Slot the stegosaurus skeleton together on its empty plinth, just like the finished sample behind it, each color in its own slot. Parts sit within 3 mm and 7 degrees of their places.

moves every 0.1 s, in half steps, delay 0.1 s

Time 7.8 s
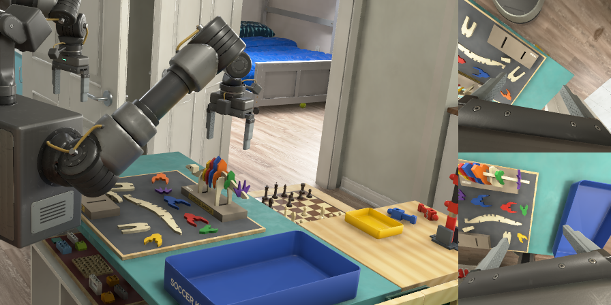C517 R512628681500600500581500441110e499554619 L392622749500600500419500559110e333548724

hold
R500496500 L500496500
R500488500e500488500 L500488500e500488500
R500478500e500476500 L500478500e500476500
R499466498e502466499 L499466498e498466501
R499456498e500460500 L499456498e500460500
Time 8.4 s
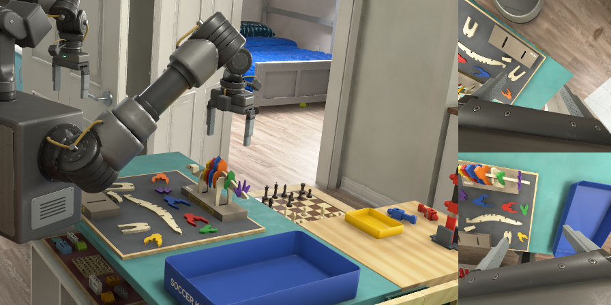C517 R512624681500600500581500441110e499549619 L392618749500600500419500559110e333544724

R500448500e496454500 L500446500e500452496
R500448500e496452502 L500448500e502452495
R500450500e496454502 L500452500e501454497
R500456500e498456501 L500456500e500458500
R500460500e500458500 L500458500e501458502
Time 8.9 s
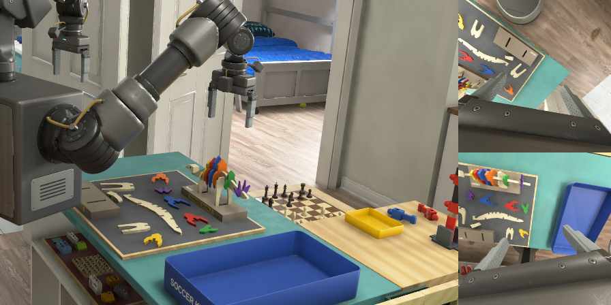C517 R512611681500600500581500441110e498538619 L392605749500600500419500559110e334532723

R500460500e502458499 L500460500e500458500
R500456500e500456500 L500456500e500456500
R500456500e502456499 L500456500e498456501
R499454498e500456500 L499454498e500456500
R499456498e500458500 L499458498e500458500
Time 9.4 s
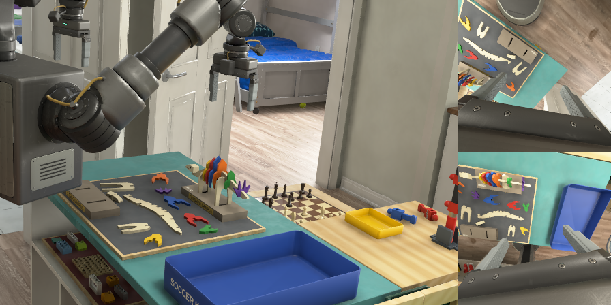C517 R512600681500600500581500441110e498526619 L392594749500600500419500559110e334520723

R500458500e500458500 L500458500e500458500
R500458500e500458500 L500458500e500458500
R500458500e500458500 L500458500e500458500
R500460500e502458499 L500460500e499458503
R500458500e502456499 L500458500e499456503
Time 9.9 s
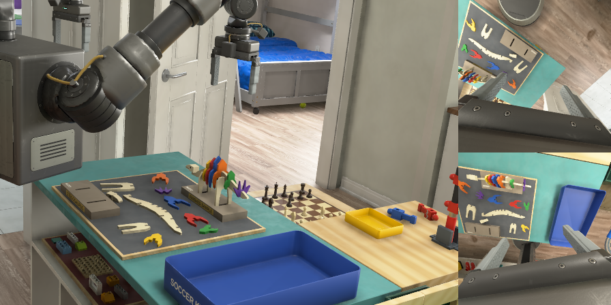C517 R512589681500600500581500441110e498515619 L392583749500600500419500559110e334509723

R500456500e500456500 L500456500e500456500
R500456500e500456500 L500456500e500456500
R499462498e504460500 L500462500e499460503
R500472500e506466499 L500472500e498466505
R500484500e504480500 L500484500e497480503
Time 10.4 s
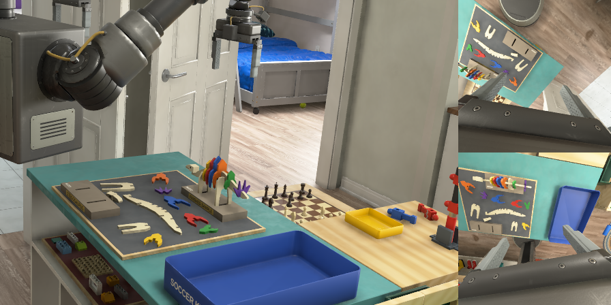C517 R512579681500600500581500441110e499505619 L392573749500600500419500559110e334499724

hold
hold
hold
L499498498
hold
hold
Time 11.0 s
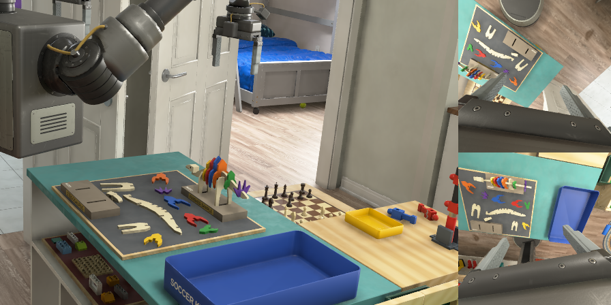C517 R512578681500600500581500441110e499504619 L392572749500600500419500559110e333498724

B500500494
R500500500 B500500482
B500500466
L505498498 B500500453
R506500493 B500500443
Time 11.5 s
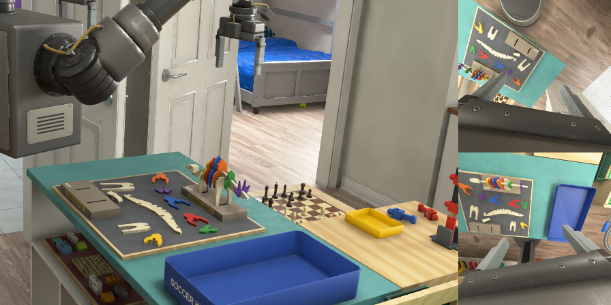C517 R516578672500600500577500436110e499504608 L401573748500600500423500564110e344498727

L506498495 B500500436
R500500496 B500500430
B500500426
R499498498 B500500426
B500500430
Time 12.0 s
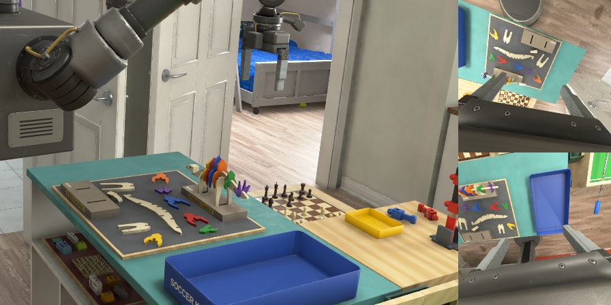C517 R529578633500600500558500418110e496504575 L437572736500600500442500582110e377498731

B500500435
B500500444
B500500454
R497498503 B500500467
R498498505 L495500504 B500500480
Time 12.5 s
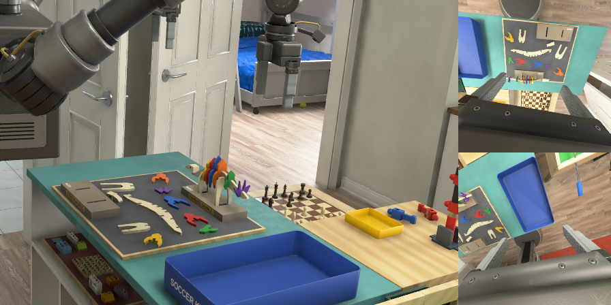C517 R531578599500600500539500408110e487504551 L464572719500600500461500592110e402498728

hold
R498500505 L496500506
R498500505
hold
hold
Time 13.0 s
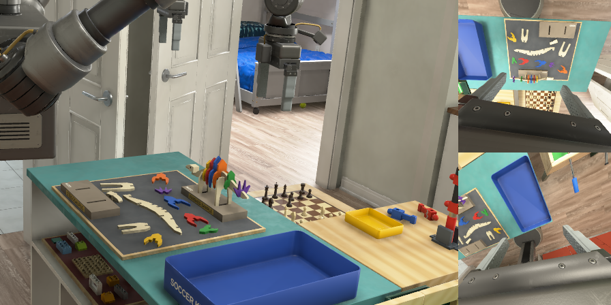C517 R531578597500600500537500407110e487504551 L466572718500600500463500593110e403498728

hold
L494516505
L488536517499500503462
L477568532498500505500
L469594543497502508500
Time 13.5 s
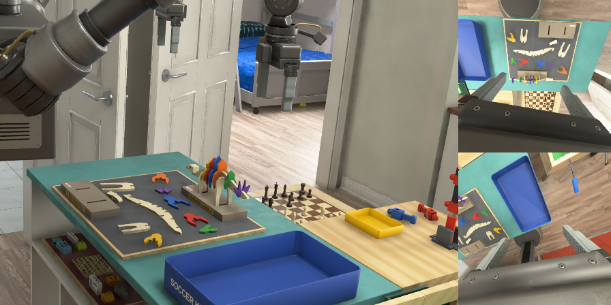C517 R531578596500600500537500407110e487504551 L464577720499600500463500593110e403502732

L463612550495502509500e495558557
L461618550495502509500e498560554
L461618550496502511500e502576558
L461618550497502512500e508584556
L462618552495504513500
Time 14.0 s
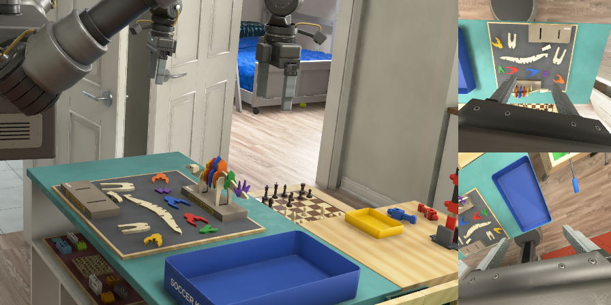C517 R531578597500600500537500407110e487504551 L455606733490599496465500594072e403520747

L463620554496504515500e516586536
L465618549497504517500e524586529
L463620545496504520500e532584518
L464620542495504518500e529586516
L462622543497504517500e527592512
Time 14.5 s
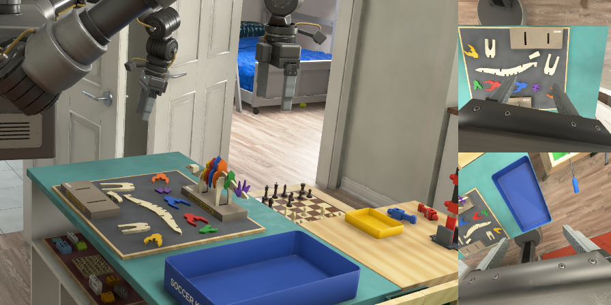C517 R531578597500600500537500407110e487504551 L445637745475596492468499595072e410542754

L462620548496504515500e522600510
L463618550495504513500e523598503
L466618551496502511500e520602500
L469618547498502510500e526602489
L476614539499502507500e522604481
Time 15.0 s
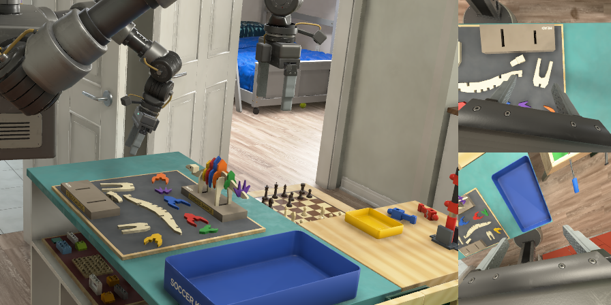C517 R531578597500600500537500407110e487504551 L436669758462592489471500596072e416568754

L484602529500502504500e522598477
L492580517
L498552505
L501528502
L500514500e498520496
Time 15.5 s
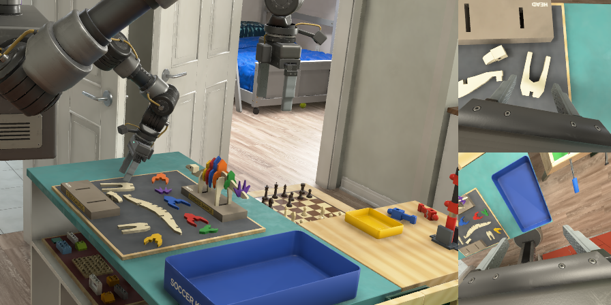C517 R531578597500600500537500407110e487504551 L432690763459590488472500596072e420585749

hold
hold
hold
hold
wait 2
L502498499
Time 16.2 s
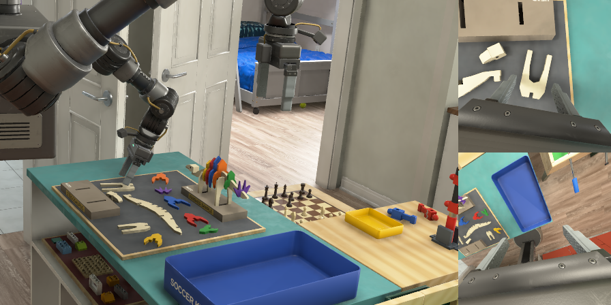C517 R531578597500600500537500407110e487504551 L433691763459591489472499596072e420587749

hold
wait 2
L499516498498500501500
L497532499
L498534501
L499524503
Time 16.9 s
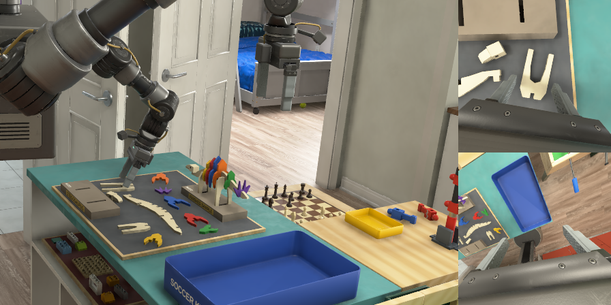C517 R531578597500600500537500407110e487504551 L433695763459590488472500596072e422591746

L500512500
L500504500
hold
L500500500500500500474
hold
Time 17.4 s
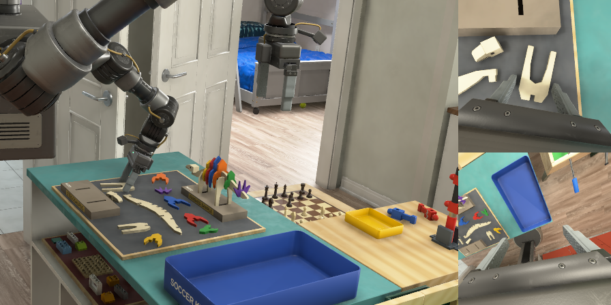C517 R531578597500600500537500407110e487504551 L433697763459590488472500596072e422593745

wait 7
L498502501
hold
hold
L499494498
L498486496498504496500
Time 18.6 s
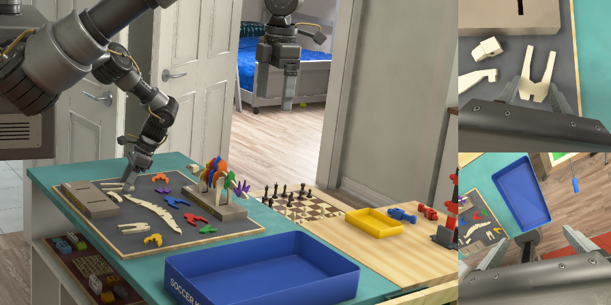C517 R531578597500600500537500407110e487504551 L433697763459590488472500596057e422593745

L499466483493514484500
L501446462484524470500e397438577
L499434444478536455500e356446584
L496434432476546447500e342454569
L488436420475550443500e350456552
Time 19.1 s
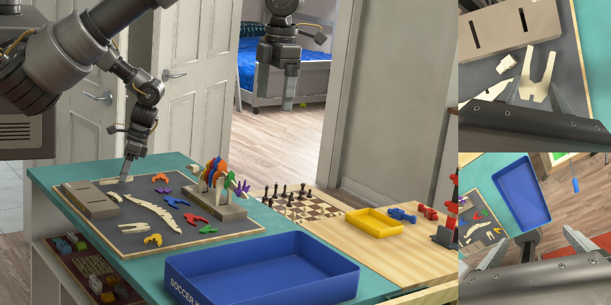C517 R531578597500600500537500407110e487504551 L432684753482597483499517599057e396580762

L481440408475550445500
L471454401475550445500
L466468399476550443500
L465482402477548440500
L466492410477548438500
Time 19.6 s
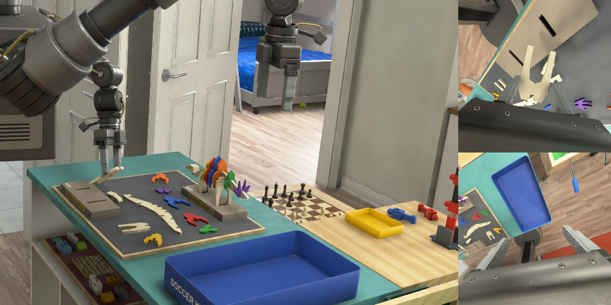C517 R531578597500600500537500407110e487504551 L425674729519591464551522583057e362576767

L473492426477548438500
L478488442477548440500
L487496462482538449500
L492508477486528465500
L495512489493516479500
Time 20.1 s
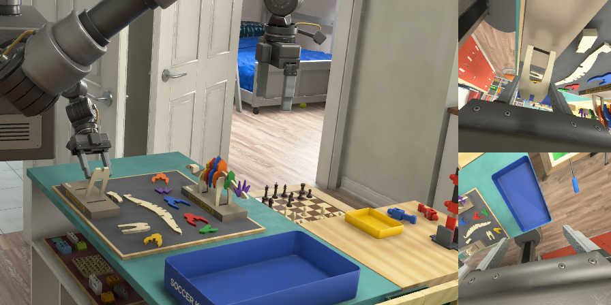C517 R531578597500600500537500407110e487504551 L421673716539569439583503556057e350578765

L498510496
hold
hold
L499500498
hold
hold
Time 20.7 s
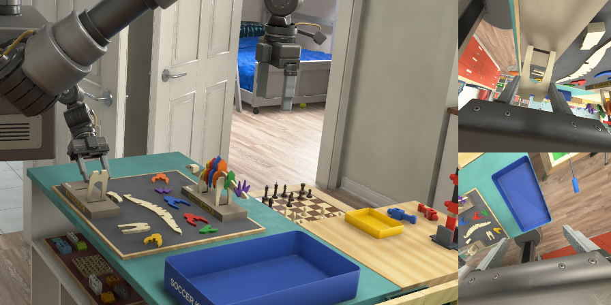C517 R531578597500600500537500407110e487504551 L420674715540567437584500554057e351579765

L500498500
L501496497499500503500
L504498494
L506502493
L506506493
L504506494
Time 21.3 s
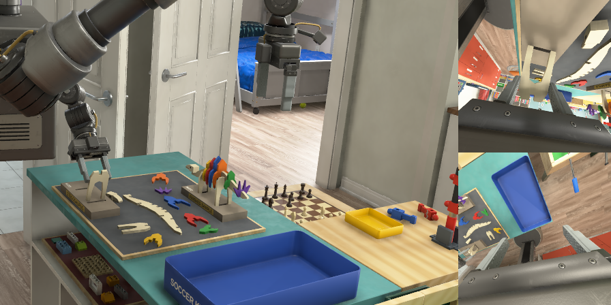C517 R531578597500600500537500407110e487504551 L421674714539567437584501554057e352580765

L502504495
L502502495499500498500
L501500497496500495500
L498500501490500493500
L496500506486500493500
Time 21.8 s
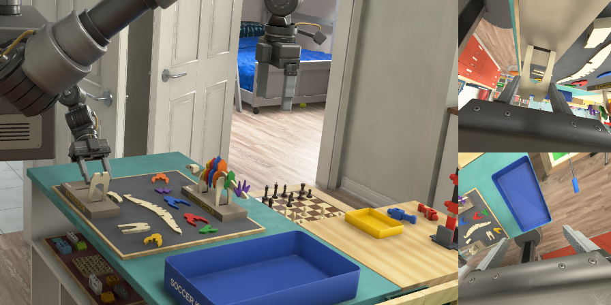C517 R531578597500600500537500407110e487504551 L422675713540566436584501554057e352580765

L494500507485500491500
L494502507487500491500
L494502507487500491500
L494504507488500492500
L496504506489500494500
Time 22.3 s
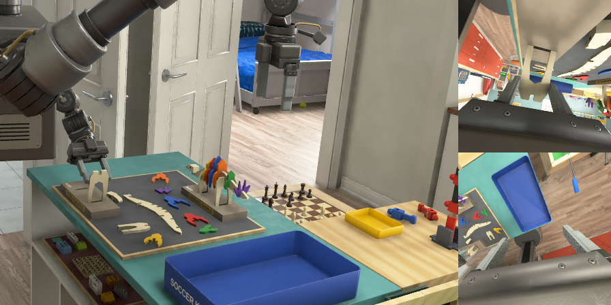C517 R531578597500600500537500407110e487504551 L421675715545553428584501554057e352583765

L496502506489500494500
L494502507488500492500
L494504507490500493500
L495506504494500496500
L497508503497500499500
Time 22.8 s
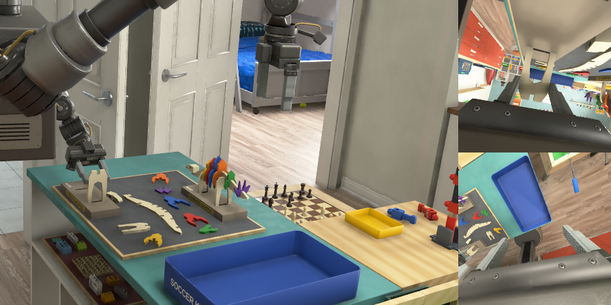C517 R531578597500600500537500407110e487504551 L420676717548543424584501554057e353586764

L496510502
L498510501
L498510501
hold
hold
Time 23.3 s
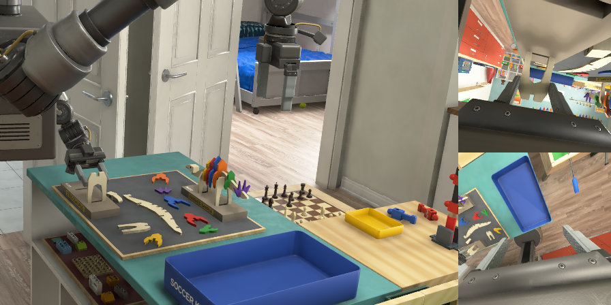C517 R531578597500600500537500407110e487504551 L419678717549542423584501554057e354587764

L500500500500500500500
hold
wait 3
L500500500500500500515
hold
hold
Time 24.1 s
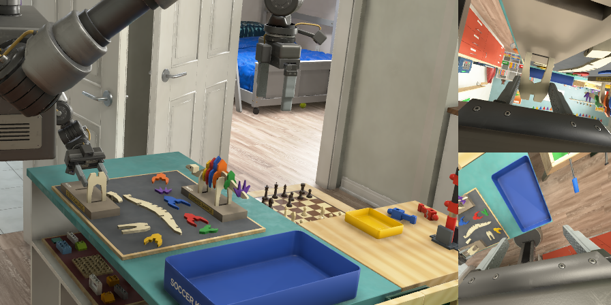C517 R531578597500600500537500407110e487504551 L419678717549542423584501554057e354588764

hold
hold
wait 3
L497494503502500504500
L496488506504498509500
L500470509506490528500
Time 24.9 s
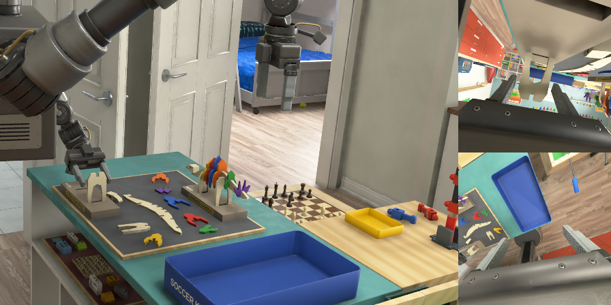C517 R531578597500600500537500407110e487504551 L419677718548543424584502554072e353586764

L505456506511482550500
L516454497517476567500
L527468486520472574488
L548488474523468575500
L566506466524464573500
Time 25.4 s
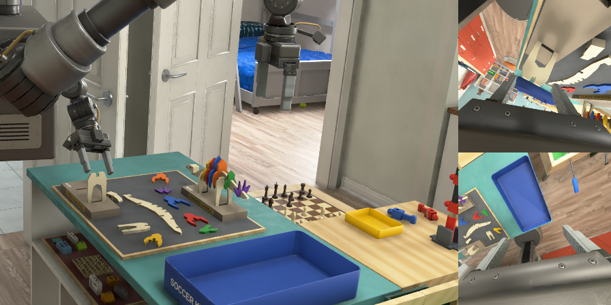C517 R530578596500600500537500407110e487504551 L423668717532573439563531571071e354577766

L577528457524462568500e674522501
L581544446525462565500e704528481
L573556439524462564500e714532454
L564564432522462564500
L551564433521462567500
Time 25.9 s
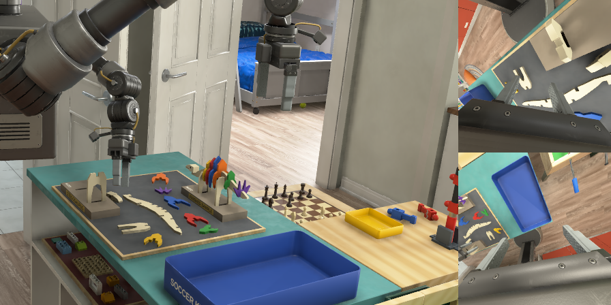C517 R531578597500600500537500407110e487504551 L441678704498593463513537592060e403585758

L543560435521464572500
L534546439522464573500
L527528444521466572500e643526346
L518514457518470564500e624510346
L516504471517476554500e596512347
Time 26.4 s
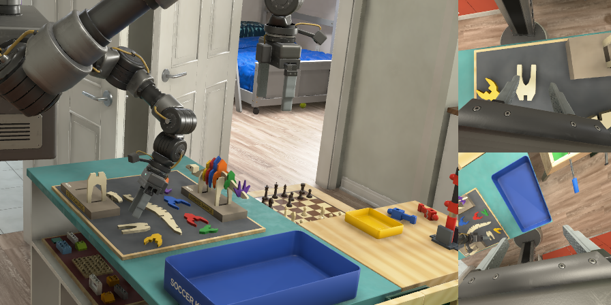C517 R531578597500600500537500407110e487504551 L451690689451582471466512593060e443594723

L511502486512484532500e553514397
L506504493e522508455
Le505502491
L499502503500500500500
hold
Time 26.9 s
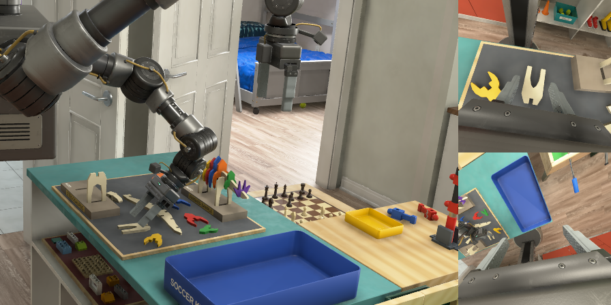C517 R531578597500600500537500407110e487504551 L452691686438573471456498590060e450596709

hold
L499500498
L500508500497500499500
L498520501
L500526500497500497500
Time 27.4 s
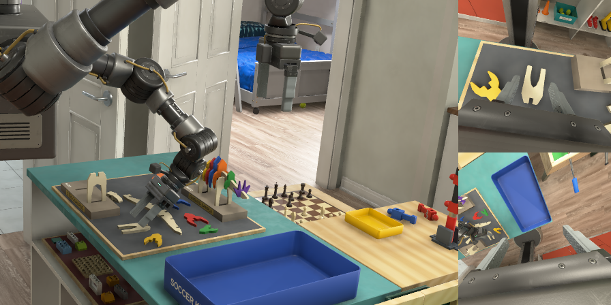C517 R531578596500600500537500407110e487504551 L453692686438573470456499590060e450598708

L500524500
L503516501
hold
hold
hold
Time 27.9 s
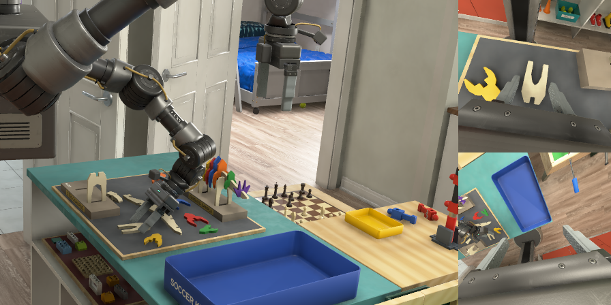C517 R531578597500600500537500407110e487504551 L453696686439573469456500590060e449600705

L498500501500500500474
hold
hold
L499500498
hold
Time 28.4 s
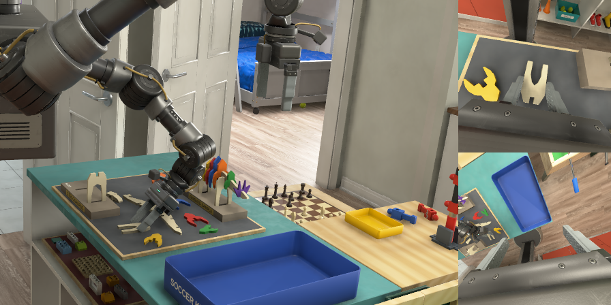C517 R531578597500600500537500407110e487504551 L452696686439573469456500590045e449600706

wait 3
L500494500
L500484504501504497500
L497466523499512487500
L493448547496522476500
L491440572493532464500e454412626
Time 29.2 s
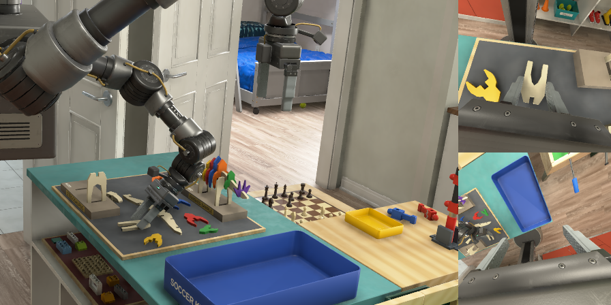C517 R531578596500600500537500407110e487504551 L452692689442576473461503592045e446592718

L486444590492542453500e437406629
L481452599492548449500e417412623
L474460599491548447500
L466472596490546449500e375458611
L458480596491546447500e351474607
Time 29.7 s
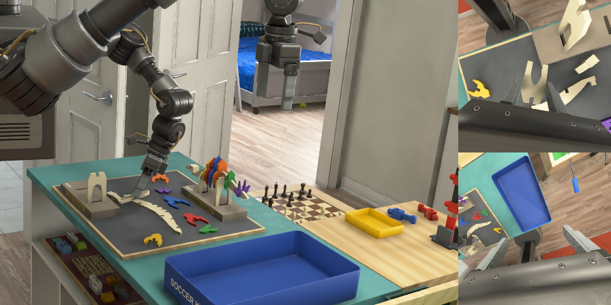C517 R531578597500600500537500407110e487504551 L448679713471594484504518598045e423573749

L444488591491546447500e326486596
L431492581490546448500e302502580
L417498568489546450500
L409498556489546450500
L401498542488548455500
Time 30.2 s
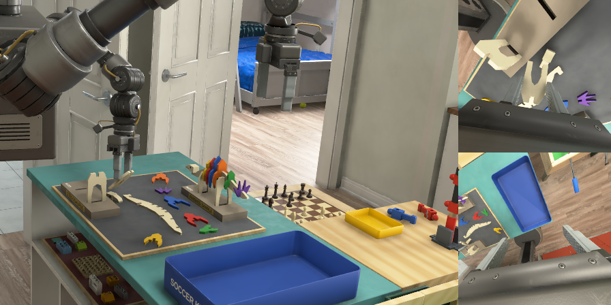C517 R531578597500600500537500407110e487504551 L431677733508597479550514585045e374573767

L396496532486550458500
L403498519485548467500
L418502513488540473500
L443510506492530482500
L467514504496518491500
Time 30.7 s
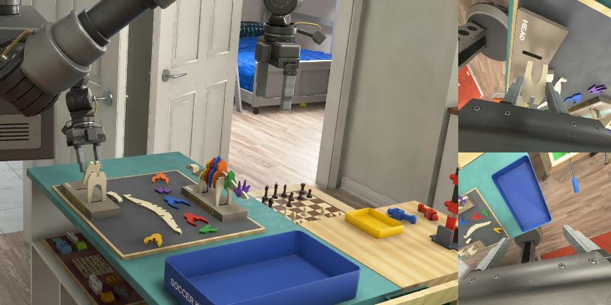C517 R531578597500600500537500407110e487504551 L407677740527588461581501558045e342572764

L487514499
L496508500500502500500
L499504498
hold
hold
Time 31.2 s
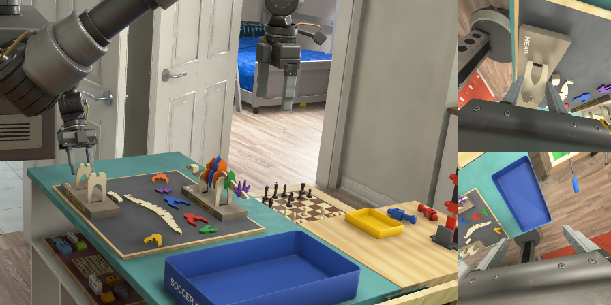C517 R531578597500600500537500407110e487504551 L405679740526587459584500554045e342573764

hold
hold
L504500498497500499500
L505504496
L506506493
L506506493
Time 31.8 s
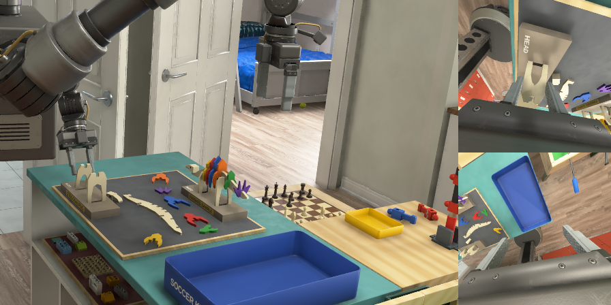C517 R531578597500600500537500407110e487504551 L405680739527587458584500554045e344573764

L504504494
L502502495497500499500
L502502495497500497500
L500502500491500495500
L499502503485500491500
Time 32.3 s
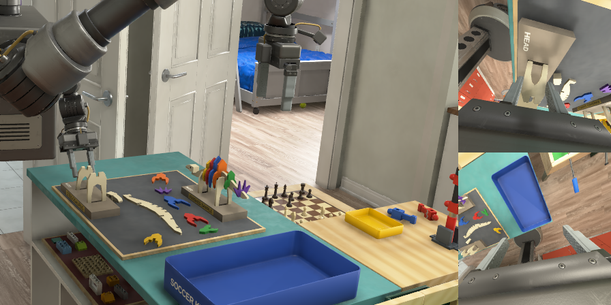C517 R531578597500600500537500407110e487504551 L406681738528586457584500554045e344574764

L498502505483500488500
L496502506484500490500
L496502506484500490500
L496502506484500490500
L496502506484500490500
